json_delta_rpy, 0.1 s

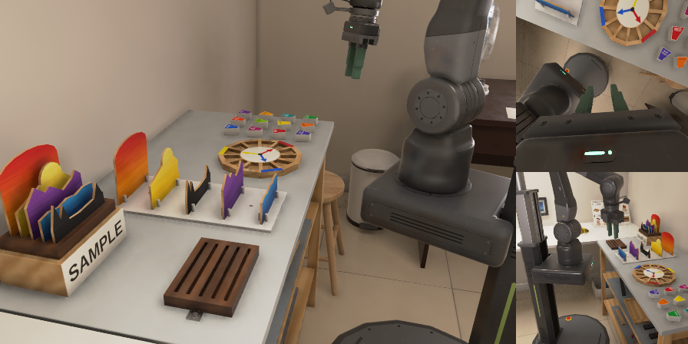R 316 -82 1065, 2 16 -99, 76 -65 -9, 32. Base. Camera -206 981 1344, 55 -71 -43, -79 -61 0

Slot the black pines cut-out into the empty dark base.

{"arm": {"position": {"x": 11.4, "y": 21.9, "z": -1.6}, "rotation": {"roll": 0.2, "pitch": 0.0, "yaw": 3.4}}}
